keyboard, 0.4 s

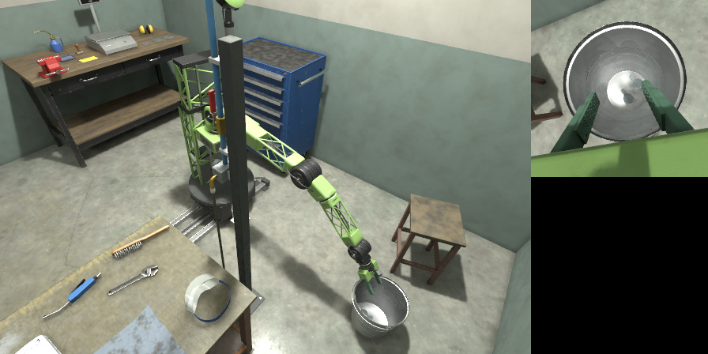R 591 1431 761, 43 80 -41, -69 0 -72, 72. Base. Camera 1744, 1 66 75, 100 -1 0

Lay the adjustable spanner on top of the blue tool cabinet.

> a37 r62 w31 i1 j1
